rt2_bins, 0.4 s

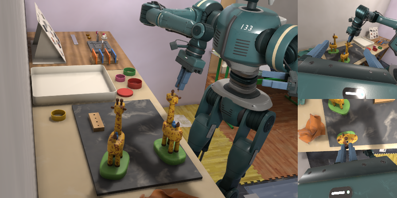R 432 46 298, 29 -6 -95, -21 -98 0, 10. L 299 296 403, 56 -83 -7, -83 -54 -13, 110. Base. Camera 1291 849 845, -59 -66 -46, -78 63 9

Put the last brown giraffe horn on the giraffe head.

0 133 127 121 127 126 128 255 128 128 128 128 128 128 0 128 128 128
